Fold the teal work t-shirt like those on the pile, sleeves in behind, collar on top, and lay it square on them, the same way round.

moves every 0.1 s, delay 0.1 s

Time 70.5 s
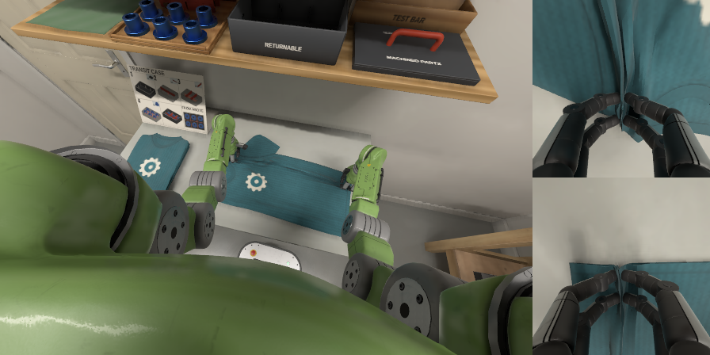C564 R600699337500600500473500404001t518489644i518507642m482508643r482492643e569624267 L457699377500600500473500404002t518510644i518493642m482491644r482509643e457622301

R499500496i500470481m500469480 L499500496i500531480m500533478r500467479
R499500497r500531480 L499500496t500477487m500534478
Rt500523487m500468480r500532480
hold
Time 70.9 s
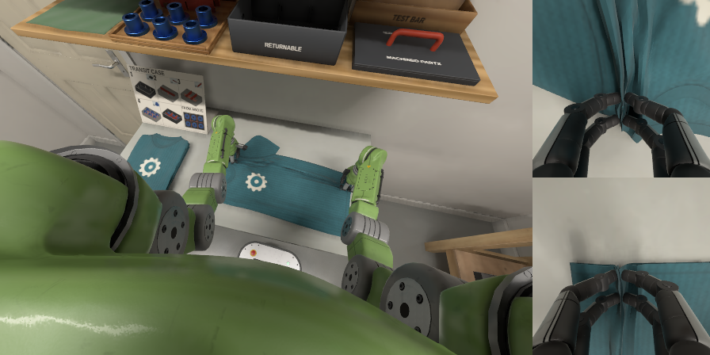C564 R599699336500600500473500404001t518489644i518507643m482508643r482492643e568624266 L457699376500600500473500404001t518511644i518493643m482491644r482509643e456623300

Ri500469480
Rt500524487m500468479
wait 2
Rr500533479
Rm500467479
hold
Rt500524486
Rm500467478
Ri500468479
R500498497 L499497498
R499495496 L499494496
R499492495 L499491495
R499489495 L498489495r500466478
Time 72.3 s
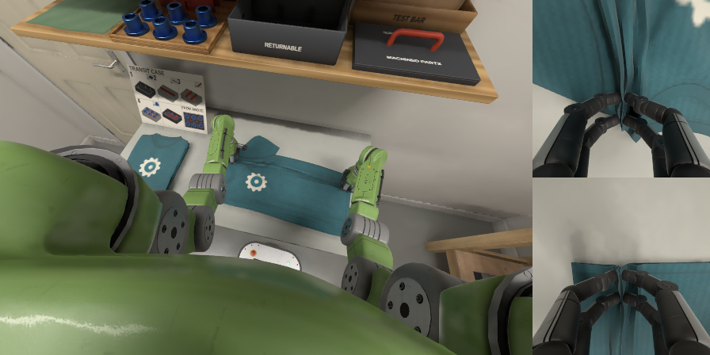C564 R599698335500600500473500404001t518490644i518507643m482508644r482492643e568624265 L457698375500600499473499404001t518511644i518493643m482491644r482509644e456623298

R499488494 L498488495
R499487494 L498488493
R498487493 L498487493
R498486492 L498486493i500531480
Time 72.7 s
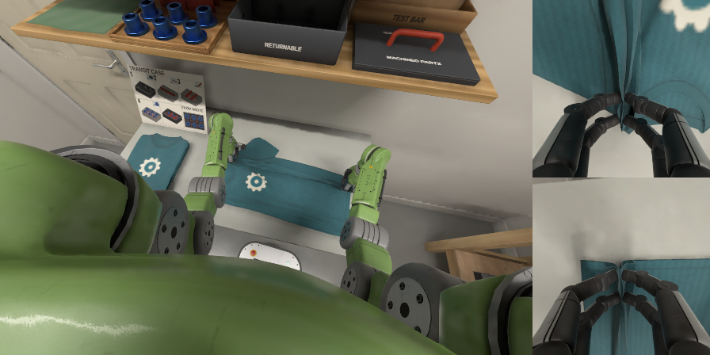C564 R599693333500600500473500404001t518490644i518507643m482508644r482492643e567624262 L456693373500600500473500404001t518511644i518493643m482491644r482509644e456623295

R498486491 L497485492
R498485491 L497484490
R498484490500500500500 L497484489501500500500
R497483489 L497484489
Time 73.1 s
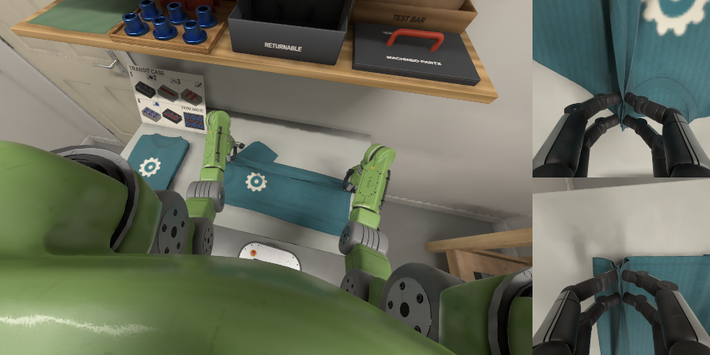C564 R598687330500600500473500404001t518490644i518507643m482508644r482492643e565624259 L455687370500600500473500404001t518510644i518493643m482491644r482509644e456623292

R497483488501500500500 L497483489
R497483488 L497482489500500499500
R497483488501500500500 L496482488501500499500
R497482488 L496482488
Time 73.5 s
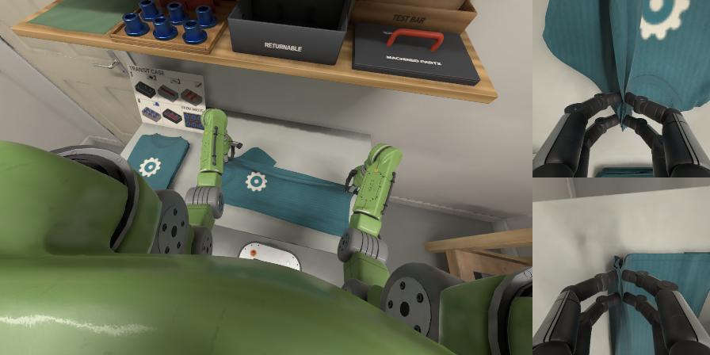C564 R597680325500600502473502404001t518490644i518507643m482508644r482492643e564624255 L454680365500600501473501404001t518510644i518493643m482491644r482509644e455623287

R497482487501500499500 L497482488501500500500
R497482488 L497482488
R497482488501500500500 L496482487501500500500
R498481488 L497481488
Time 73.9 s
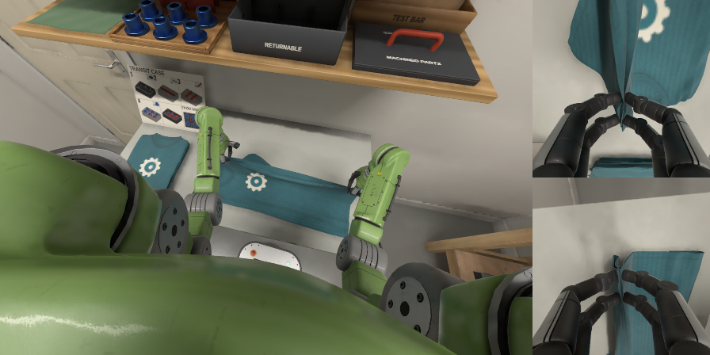C564 R595671320501600504473504404001t518490644i518507643m482508644r482492644e561623249 L452671360501600503473503404001t518510644i518493643m482491644r482509644e455622281

R498482488501500500500 L497482489501500499500
R497482489 L497482489
R497483490501500499500 L497483489501500500500e500498492
R497483490 L497483490501500500500e500500494
